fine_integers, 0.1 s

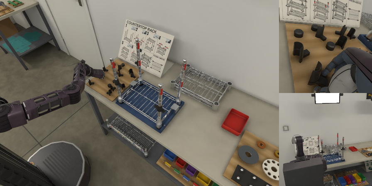R 670 -47 21, 26 27 -93, 71 -70 -1, 14, tips 12 21 104, 13 58 105, 6 37 62, -8 33 56, -18 32 50. Base. Camera 127 -891 934, 48 43 -76, 61 -79 -6
66995,-4670,2144,-27190,-11311,-5219,1385,1244,2072,10419,1263,5768,10525,559,3666,6190,-838,3342,5566,-1805,3222,4970,0,0,0

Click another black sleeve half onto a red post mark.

66985,-4656,2062,-27187,-11306,-5216,1240,1254,2276,10420,1264,5511,10524,555,3667,6183,-847,3405,5483,-1759,3224,4922,-4,5,5
